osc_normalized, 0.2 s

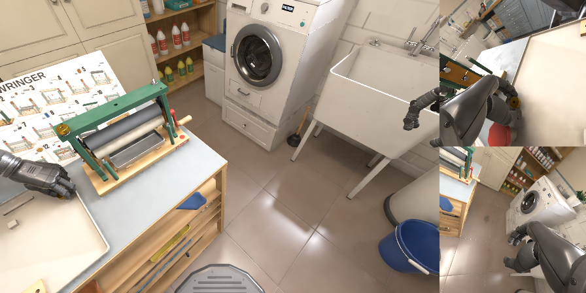R 335 -396 1163, 0 0 -100, 94 34 0, 33, tips 15 23 125, 24 70 126, 6 71 126, -10 40 66, -21 39 60. L 353 502 861, 1 0 -100, 0 100 0, 29, tips 15 -25 125, 24 -68 126, 6 -69 126, -10 -40 66, -22 -39 60. Base. Head 0 50. Camera 71 0 1438, 64 0 -77, 0 -100 0

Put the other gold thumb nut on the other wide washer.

[0.000, 0.000, 0.000, 0.000, 0.000, 0.000, 0.31, 0.000, 0.000, 0.000, 0.000, 0.000, 0.000, 0.000, 0.000, 0.000, 0.000, 0.000, 0.000, 0.000, 0.000, 0.000, 0.000, 0.000, 0.000, 0.000, 0.000, 0.000, 0.84, 0.001, -0.012, 0.000, 0.000, 0.023, 0.000, 0.000, 0.014, 0.000, 0.000, 0.000, 0.000, 0.000, 0.000, 0.000, 0.000, 0.000, 0.000, 0.000, 0.000]
